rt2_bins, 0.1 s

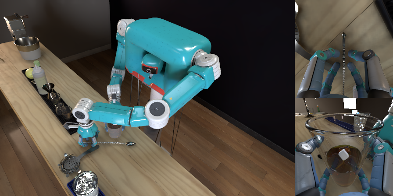R 399 78 1116, 58 79 -20, 49 -53 -69, 101, tips 0 -63 123, 61 0 123, 0 52 123, -50 0 123. L 522 46 1063, 0 -1 -100, 5 -100 1, 28, tips 0 21 123, 21 0 123, 0 -20 123, -20 0 123. Camera 751 577 1821, -57 -50 -65, -71 70 8

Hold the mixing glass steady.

0 128 128 128 128 128 128 81 128 128 128 128 128 128 128 127 128 128 128 128 128 128 128 128 128 128 198 128 128 128 128 128 128 128 128 128 128 128 128
